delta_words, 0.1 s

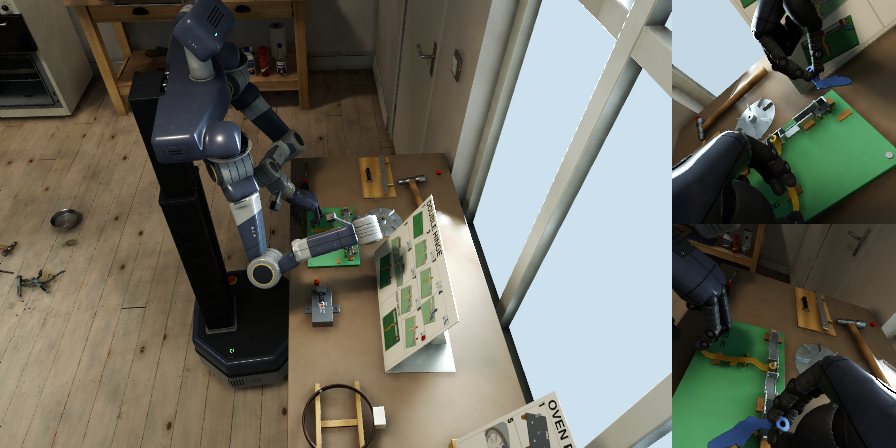R 42 1125 958, -27 96 6, 26 1 97, 4, tips 15 36 124, 23 52 125, 6 57 126, -10 43 56, -22 42 51. L -95 1144 1058, 0 100 0, -100 0 -6, 22, tips 15 -28 124, 23 -66 125, 7 -65 125, -10 -40 66, -21 -39 59. Base. Camera 2077, 0 74 68, 100 0 0

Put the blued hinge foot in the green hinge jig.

R right 4 down 5 away 14 tipaway 1 ccw 9 close 4t499515495i500498499m499486493r500500500l500500500 L right 0t500501500i500500500m499500500r500499499l500500500 B500500500
